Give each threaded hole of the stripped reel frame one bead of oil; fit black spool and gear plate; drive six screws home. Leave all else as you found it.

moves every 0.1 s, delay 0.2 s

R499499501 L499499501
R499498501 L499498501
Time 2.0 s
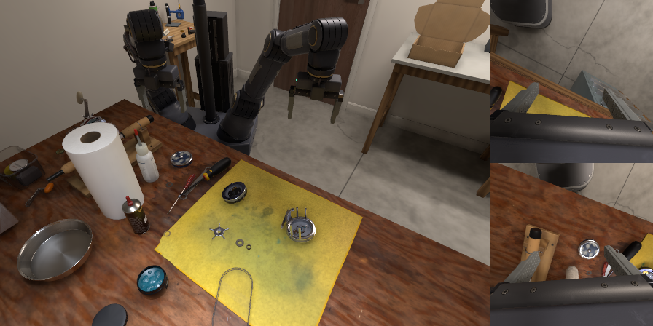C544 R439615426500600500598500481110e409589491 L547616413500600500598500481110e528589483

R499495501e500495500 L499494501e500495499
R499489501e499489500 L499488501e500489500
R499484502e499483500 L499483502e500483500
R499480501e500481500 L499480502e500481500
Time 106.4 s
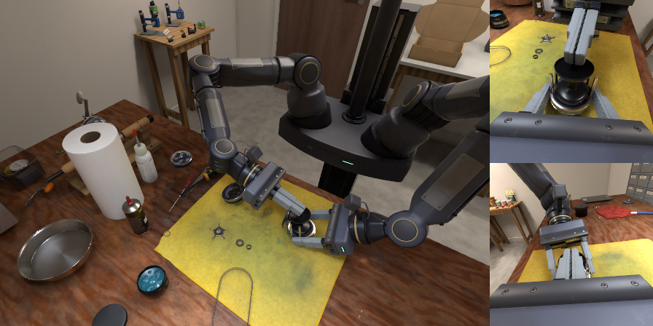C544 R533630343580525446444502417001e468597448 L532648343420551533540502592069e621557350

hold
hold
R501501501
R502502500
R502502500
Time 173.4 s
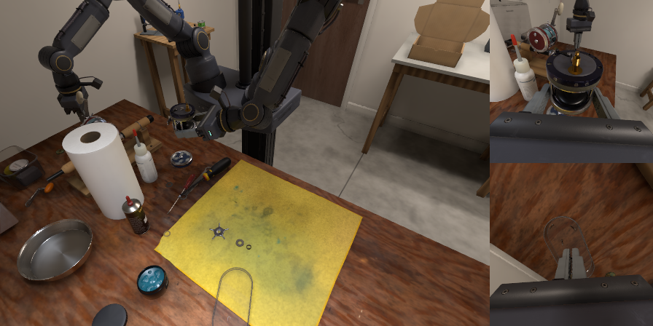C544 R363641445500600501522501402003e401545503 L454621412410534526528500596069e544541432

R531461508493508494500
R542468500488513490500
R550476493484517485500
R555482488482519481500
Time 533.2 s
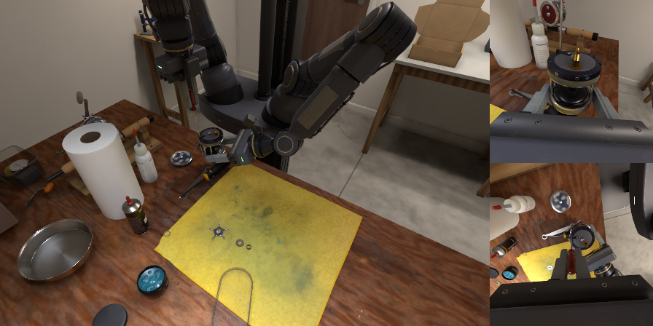C544 R466595399507600498577496563011e455531479 L475635401410534525527500596069e573552400

R502501502505560498500
R502501502505561498500
R502501501505561498500
R502501501505560498500
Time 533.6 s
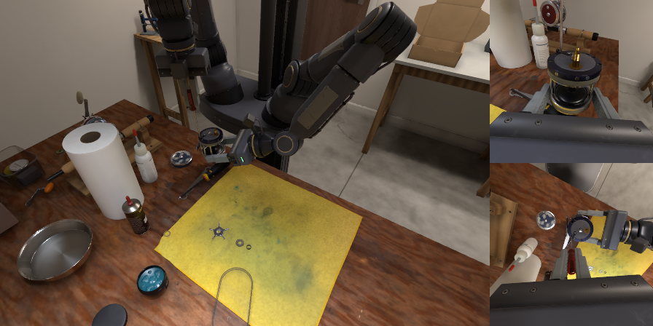C544 R467595399507600498597493479011e461531479 L475635401410534525527500596069e573552400

R502501501505561498500
R502501501504562498500e520503497
R502501501504561498500
R502501500505561498500
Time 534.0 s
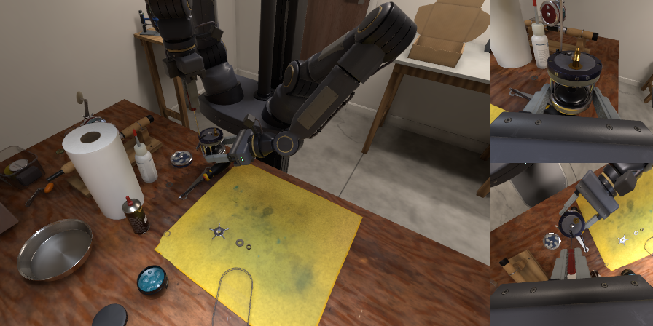C544 R467595399507600498545495411011e467531479 L475635401410534525527500596069e573552400

R501501500505561498500
R500501500504560498500
R500501501504560498500
R500501501504560498500
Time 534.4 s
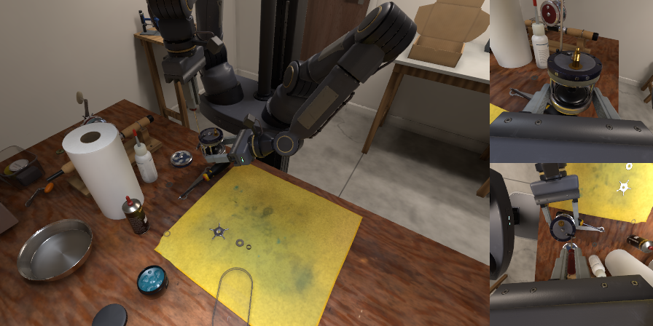C544 R468595398507600498457501410011e475532477 L475635401410534525527500596069e573552400

R499501501504561498500e519507493
R499500501504558498500
R500498501502536499500
R500496501500509499500
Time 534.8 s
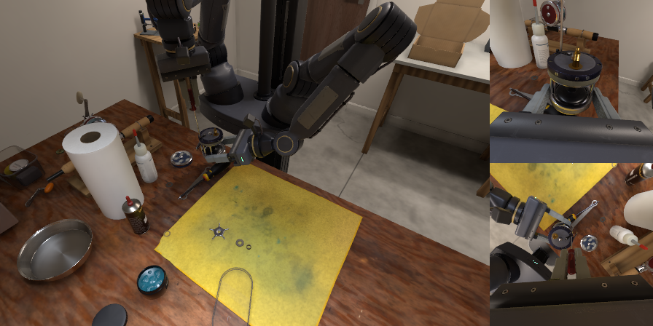C544 R467594398507600498403506476011e482535475 L475635401410534525527500596069e573552400

R501496502498478500500
R501497502497453501500
R501498502496443501500
R501499503495441500500
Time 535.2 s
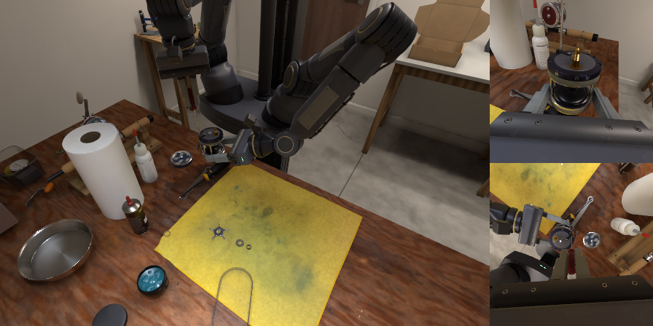C544 R467594398507600498404506472011e484535475 L475634401409534525527501596069e573552400

R501499503495440500500
R501499503496441501500
R501499503496441501500e487497502
R500499503495441500500
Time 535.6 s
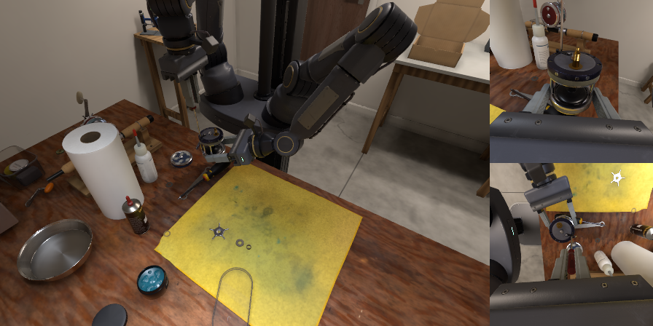C544 R468593398507600498462501408011e476532477 L475634401409534525527501596069e573552400

R499499503495440501500
R499499503495440501500
R499499503496440501500
R499499503496440501500
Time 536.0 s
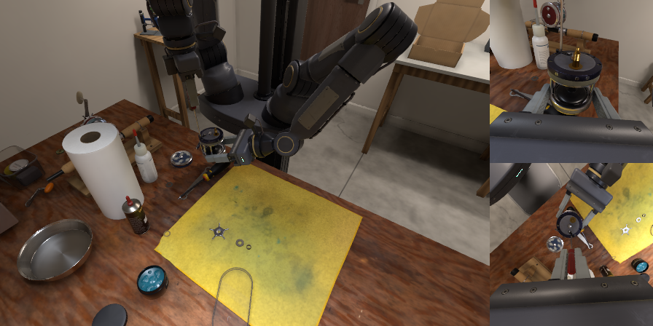C544 R468593399507600497548494412011e469531479 L475635401409534525527501596069e573552400

R498500503496440501500
R498500502496441501500
R498499501495441501500e489502499
R498499501495440501500
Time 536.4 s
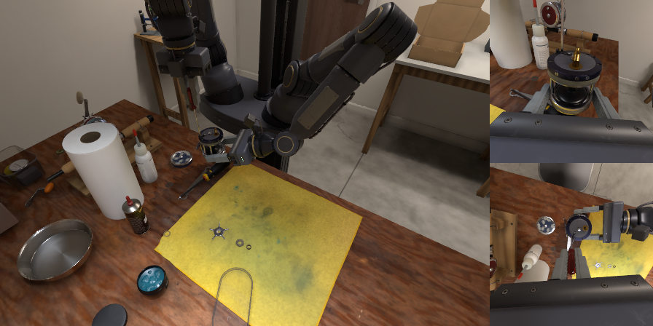C544 R467594399507600498598493483011e462531479 L475635401409534525527501596069e573552400

R499499501495439502500
R498499501496440502500
R499499500496441501500
R499500500496439501500
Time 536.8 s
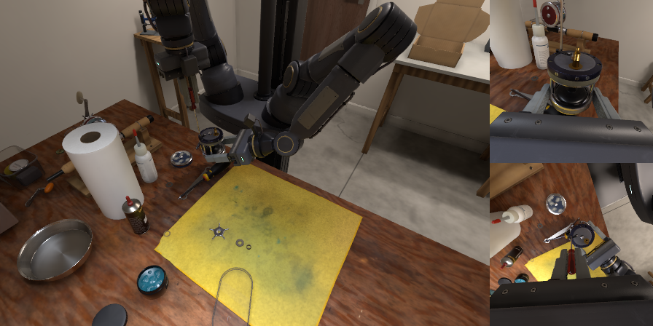C544 R467593399507600498575496566011e457531479 L475635401409534525527501596069e573552400

R499500500495439501500
R500499500495441501500
R501499500495439501500
R501499500495440502500e492503496
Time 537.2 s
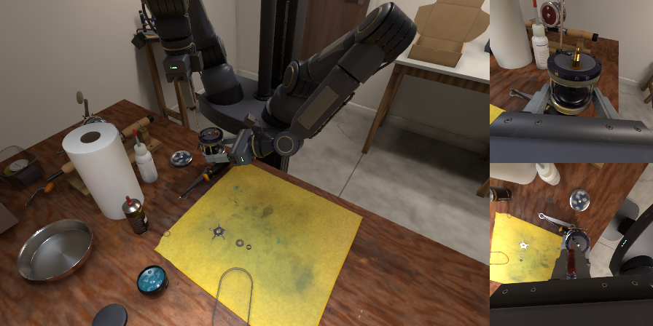C544 R466594398507600498495502600011e451533478 L475635401409534525527501596069e573552400

R501499500495441501500
R501499501496441501500
R501499501496440501500
R501499501496443501500
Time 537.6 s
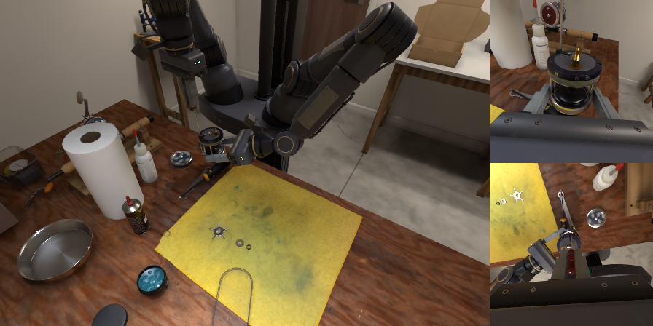C544 R467593398507600498420507559011e446534476 L475635401409534525527501596069e573552400

R501499502497465500500
hold
hold
R500499501500500500500
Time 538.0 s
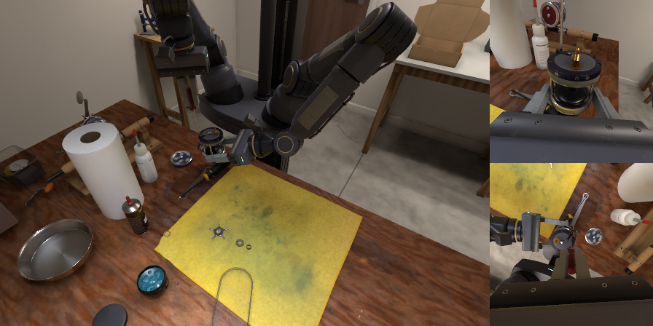C544 R467593398507600498400507498011e442536475 L475635401409534525527501596069e573552400

hold
R500500501
R500503502
R500505502499504499500
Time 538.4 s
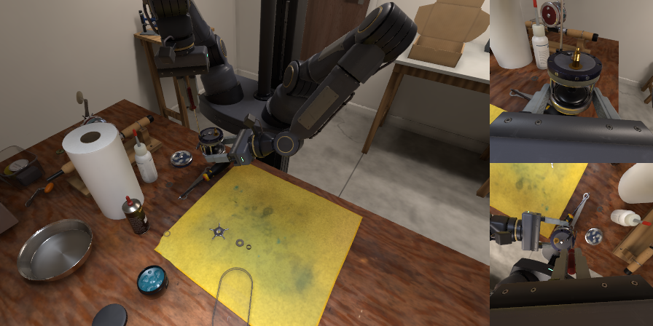C544 R467593398507600498400507498011e442537475 L475635401409534525527501596069e573552400

R499503501501524499500
R499501501503547499500
R499501502504558499500
R499501503504561498500e514494504
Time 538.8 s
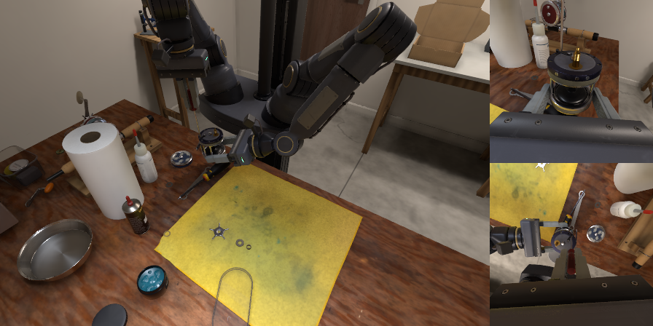C544 R467595398507600498403508521011e442536475 L475635401410534525527500596069e573552400

R498501503504560498500
R499501503504561499500
R500501503505561499500
R500501503505561498500
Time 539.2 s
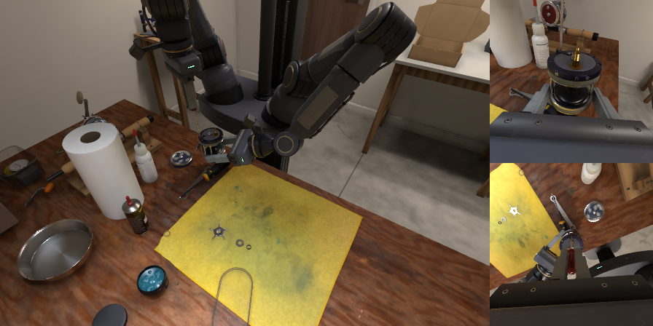C544 R466595398508600497456506589011e448534477 L475635401410534525527500596069e573552400

R500501503504561498500
R501501504504560498500
R501501504505562498500
R501501503505561498500
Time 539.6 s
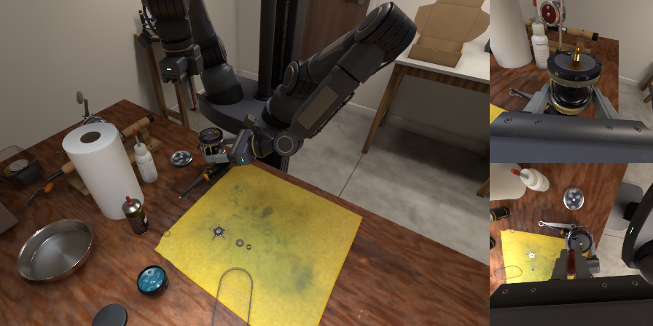C544 R466595399507600497542500591011e452532478 L475635401410534525527500596069e573552400

R502501503505561498500e517498500
R502501503505561498500
R503501502505560498500
R502501502505562498500
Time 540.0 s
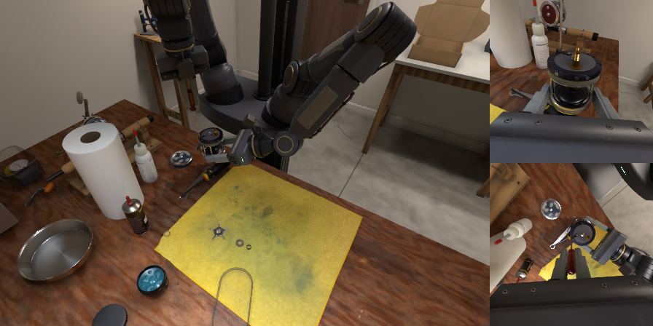C544 R467595399507600497597494524011e458531479 L475635401410534525527500596069e573552400

R502501502504561498500
R502501501504560498500
R502501501505560498500
R501501501505561498500e520503495
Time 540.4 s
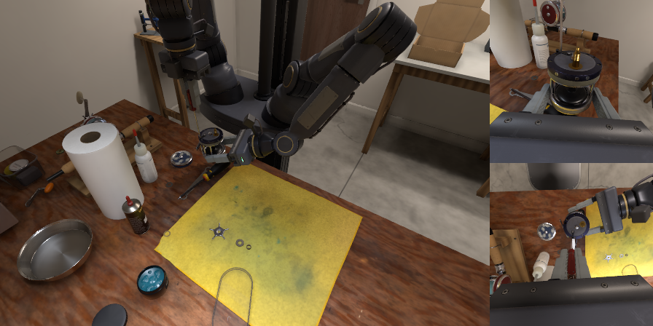C544 R467595399507600497578493438011e464530479 L475635401410534525527500596069e573552400

R501501500504561498500
R501501500504561498500
R500501500504561498500
R500501500504560498500
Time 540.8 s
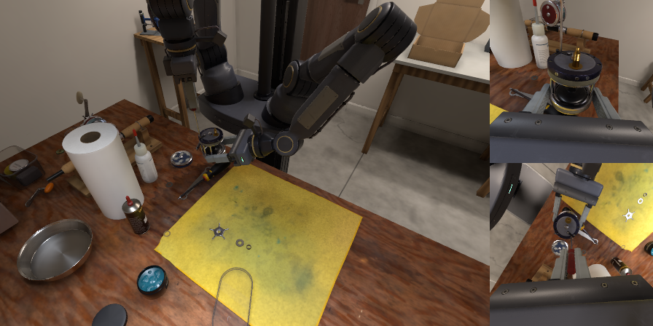C544 R468595398507600497501497400011e472531478 L475635401410534525527500596069e573552400

R500501501504561498500
R500501501504561498500
R499501501504562497500e519508492
R499501501504556498500
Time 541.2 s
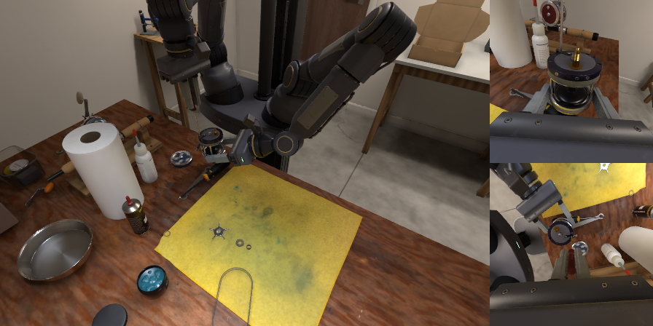C544 R467595398507600497423503437011e479533477 L475635401410534525527500596069e573552400

R500498501503536499500
R500495502501510499500
R500496502498478500500
R501497502496453501500
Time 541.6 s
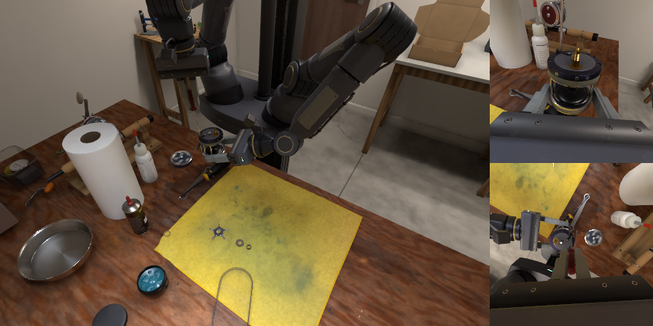C544 R467594398507600498400507496011e485536475 L475634401409534525527501596069e573552400

R501499502495442501500
R501499503495440501500
R501499503495440501500
R501499503496440501500
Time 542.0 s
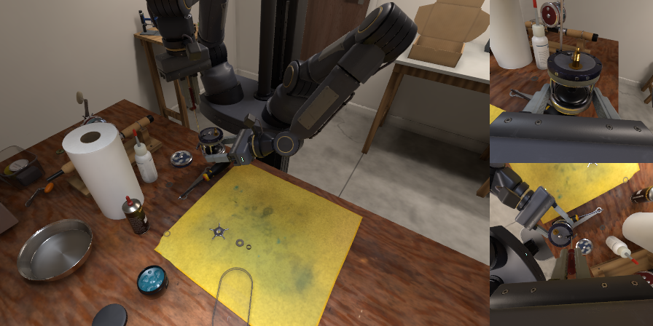C544 R467594398507600497425504434011e480534476 L475634401409534525527501596069e573552400

R500499503496439501500
R500499503495441501500e486497502
R500499504495441501500
R500499504496440501500
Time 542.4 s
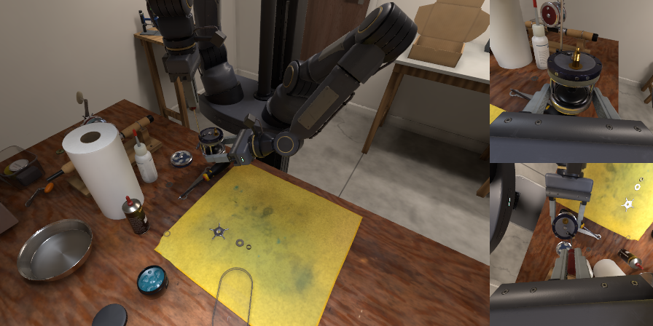C544 R468594398507600498505497400011e473532478 L475635401409534525527501596069e573552400

R498499503496441501500
R498499502495440501500
R498500502495439501500
R498499502496440502500
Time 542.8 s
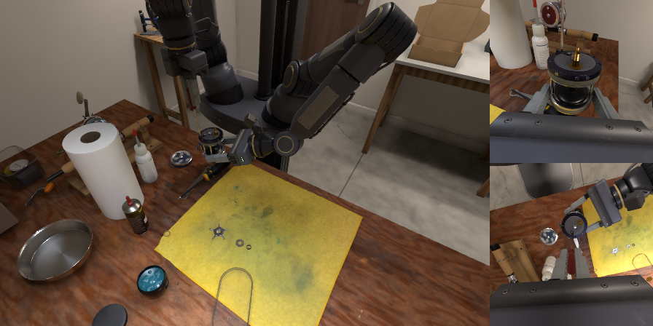C544 R467593399507600498581492441011e466531479 L475635401409534525527501596069e573552400

R498499501495440502500e489502498
R498499501495440501500
R498500501496441502500
R498499501496441502500
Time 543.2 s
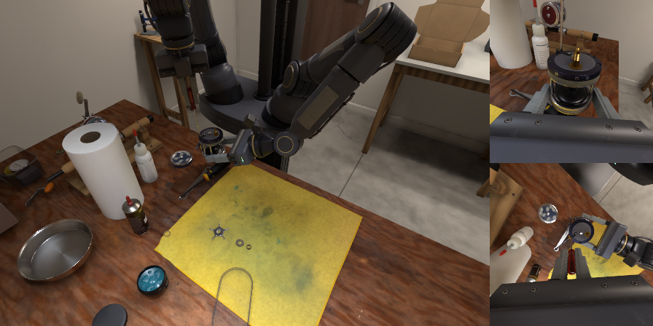C544 R467594399507600497596494527011e460531479 L475635401409534525527501596069e573552400

R499499500495439502500
R500499500495440501500
R500500500496440501500
R500500500496440501500
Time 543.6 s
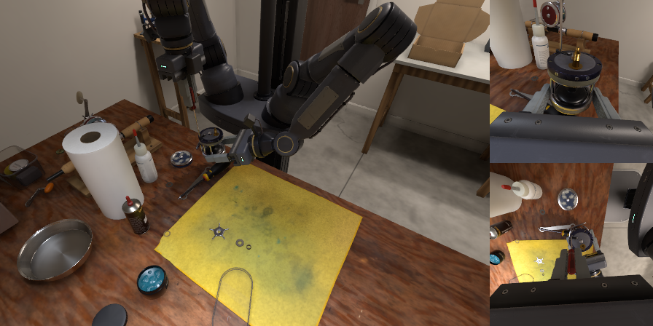C544 R466594399507600497539500592011e454532478 L475635401409534525527501596069e573552400

R500499500495440501500e491503497
R500499500495440501500
R501499501495439502500
R501499501495441502500
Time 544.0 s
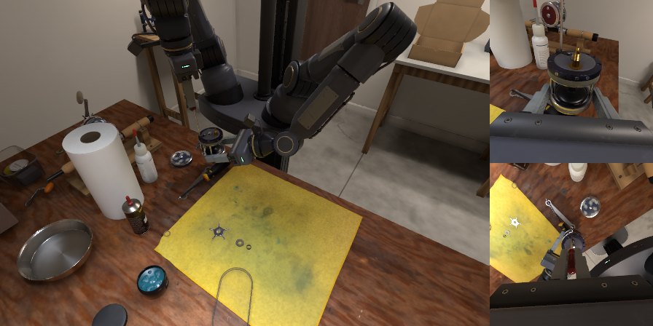C544 R466594398507600498453506588011e449534477 L475635401409534525527501596069e573552400

R502499501495441501500
R501499501496444501500
R501499501497466500500
R500499501499488500500
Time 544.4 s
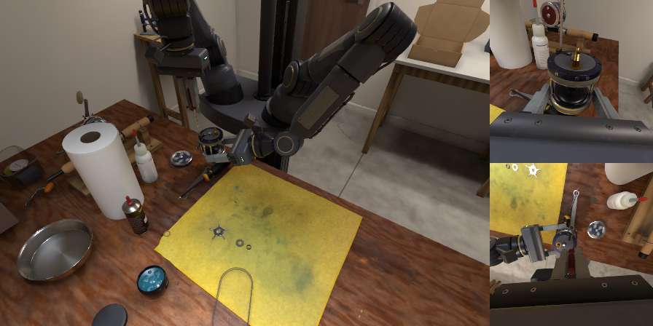C544 R467594398507600497402507518011e444535476 L475635401409534525527501596069e573552400

hold
hold
R500502502500500499500
R500505502500503499500
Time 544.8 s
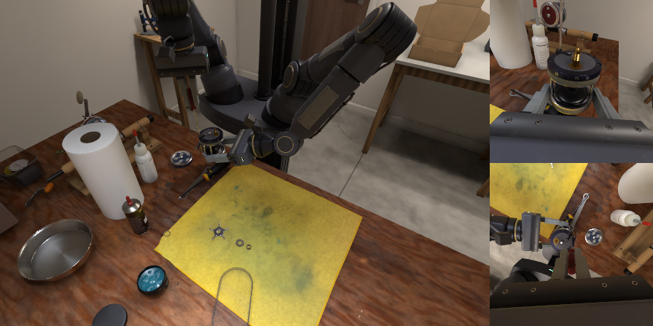C544 R467593398507600498400507498011e442536475 L475635401409534525527501596069e573552400

R500504502501524499500
R499501502503547499500
R499501502504558499500
R499501502505560498500
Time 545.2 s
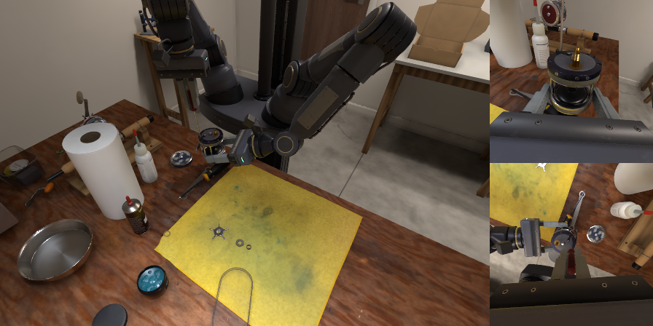C544 R467595398508600497403508522011e443536475 L475635401410534525527500596069e573552400

R499501503505560498500e514495502
R499501503504562498500
R500501504504561499500
R500501504505560498500
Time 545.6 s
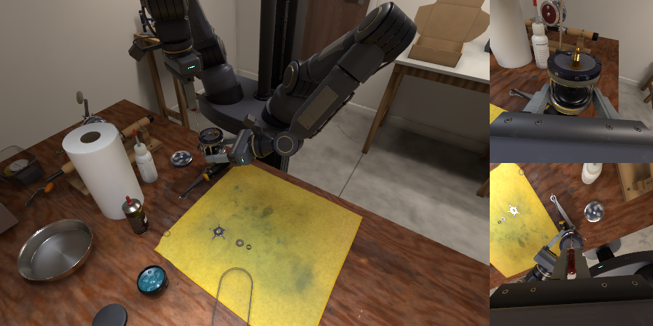C544 R466595398508600497456506589011e447534477 L475635401410534525527500596069e573552400

R500501503505561498500
R501501503505562498500
R502501503505560498500
R502501503505562498500
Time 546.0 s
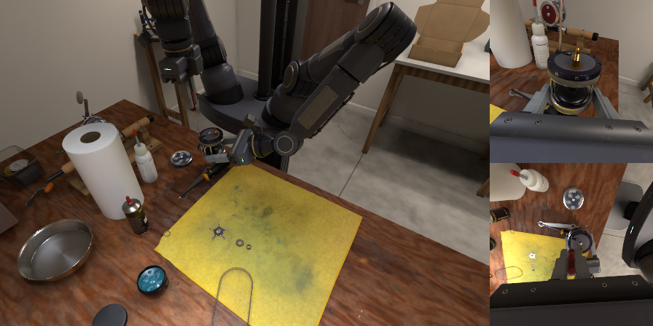C544 R466595399507600497541499591011e452532478 L475635401410534525527500596069e573552400

R502501503505561498500e517498500
R502501503504560498500
R502501503504560498500
R502501502505560498500
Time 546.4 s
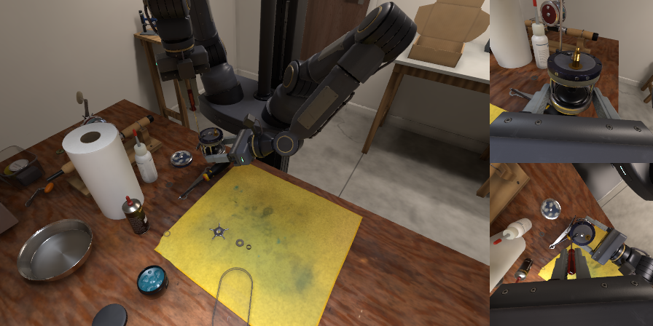C544 R467595399507600497597494523011e458531479 L475635401410534525527500596069e573552400

R502501501505560498500
R502501501505561498500
R502501501504561498500
R501501501505562498500e519503496
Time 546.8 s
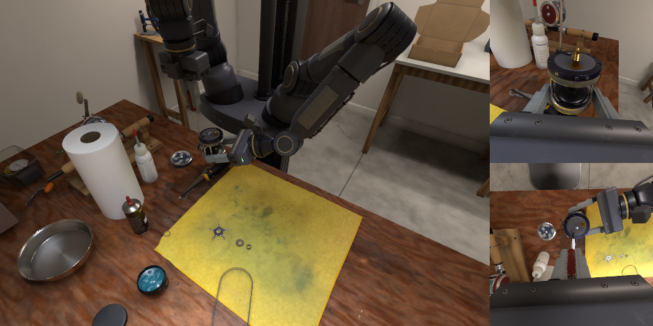C544 R467595399507600497579493440011e465531479 L475635401410534525527500596069e573552400

R501501501505561498500
R501501500504560498500
R500501500504561498500
R500501500504560498500
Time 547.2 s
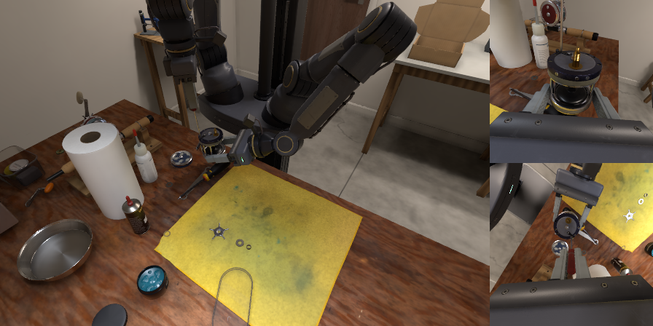C544 R468595398507600498501498400011e472531478 L475635401410534525527500596069e573552400

R500501501505562498500
R500501501505561498500e520508493
R499501501504560498500
R499500501504557498500
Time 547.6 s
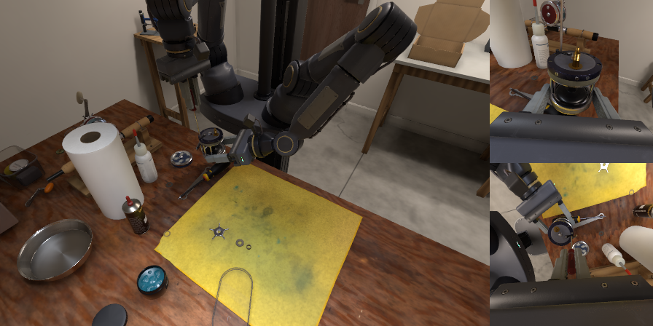C544 R467595398507600498423504437011e479533476 L475635401410534525527500596069e573552400

R500498502503535499500
R500496502501509500500
R501496502498478500500
R501497502496454500500
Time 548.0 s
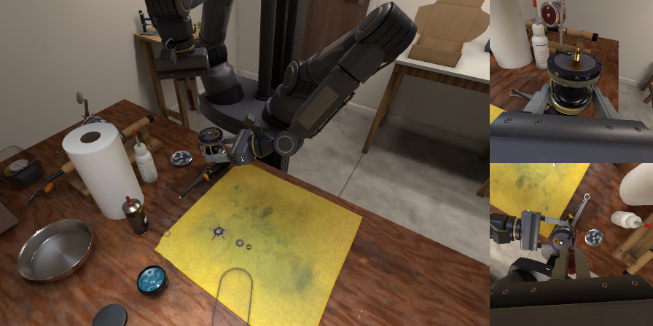C544 R467594398507600498400507495011e485536474 L475634401409534525527501596069e573552400

R501498502495443501500
R501499503495440501500
R501499503495441501500
R500499503495441500500e486497502
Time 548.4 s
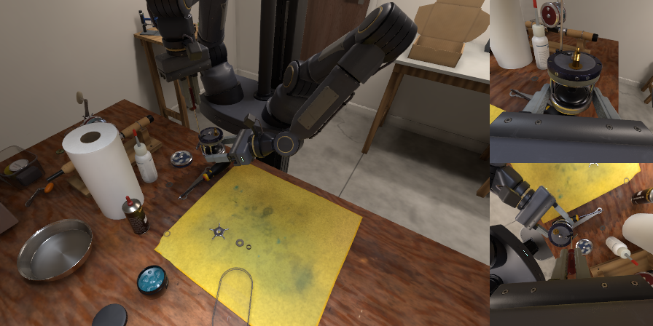C544 R468594398507600498426504433011e480534476 L475634401409534525527501596069e573552400

R500499503496441501500
R500499503496440501500
R500499503495440501500
R499499503495439501500
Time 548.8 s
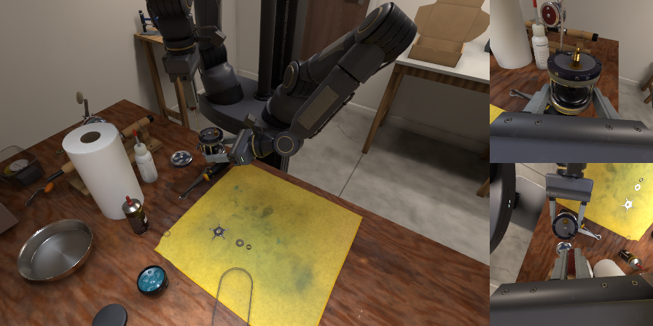C544 R468594399507600498504498400011e474532478 L475635401409534525527501596069e573552400

R499499503495440501500
R498500503495440501500
R498500503496441501500
R498499502496441501500
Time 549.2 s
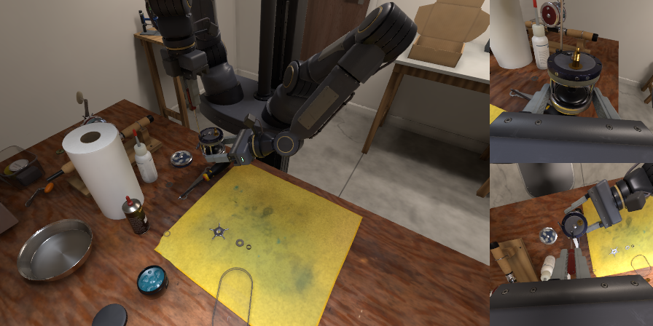C544 R467594399508600497581492442011e466531479 L475635401409534525527501596069e573552400

R498499501495440502500
R498499501495441502500e490501499
R498499501495440502500
R499499500496440501500
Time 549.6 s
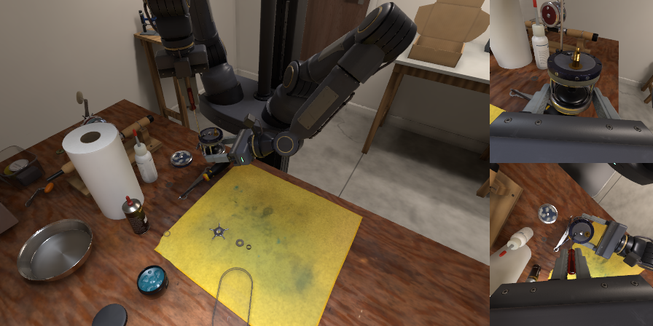C544 R467594399507600498596494527011e459531479 L475635401409534525527501596069e573552400

R499500500496440501500
R499500500495440502500
R499499501495441501500
R500499501495441501500
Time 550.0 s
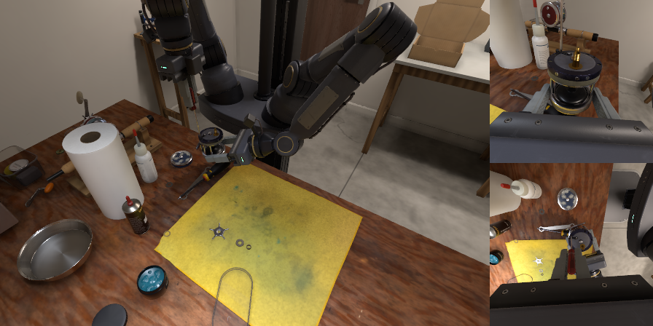C544 R466594399507600498538499592011e454532478 L475635401409534525527501596069e573552400

R500499500495440501500
R501499500495440502500e492504495
R501499500495439502500
R502499500495440501500
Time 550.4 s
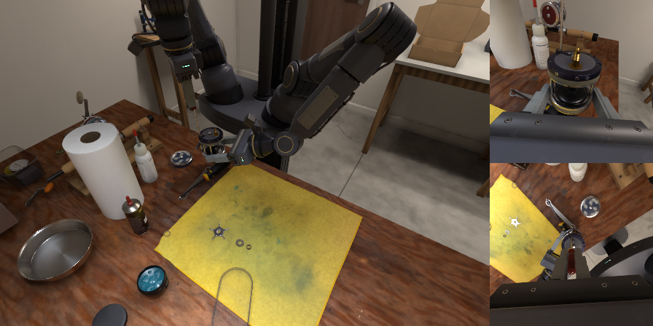C544 R466594398508600498453506588011e448534477 L475635401409534525527501596069e573552400

R501499501496439501500
R501499501496445501500
R501499502497466500500
R500500502498487500500
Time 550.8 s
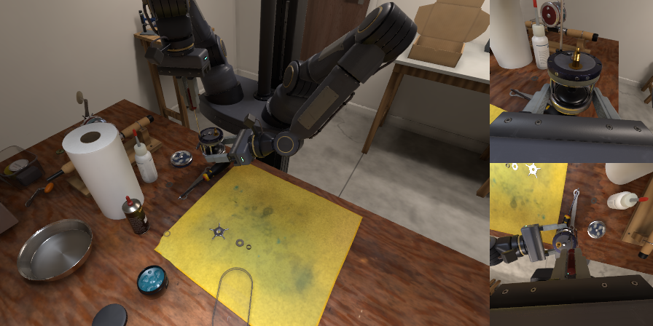C544 R467594398507600498402507518011e444536475 L475635401409534525527501596069e573552400

hold
R500499501500500500500
hold
hold
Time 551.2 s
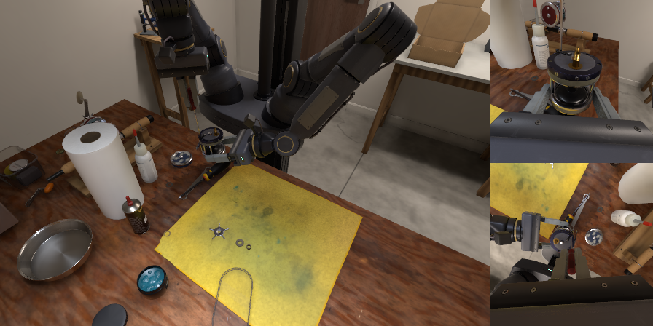C544 R467594398507600497400507497011e442536475 L475635401409534525527501596069e573552400

R500502502
R500505502500503499500
R499504502501522499500
R499502502503543499500
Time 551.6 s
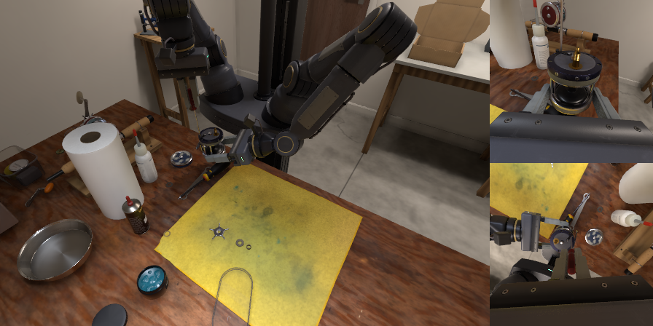C544 R467594398507600498400507498011e442536475 L475635401409534525527501596069e573552400

R499501502504554499500
R499501502504555498500e513495502
R499501502504556498500
R499501503504557498500
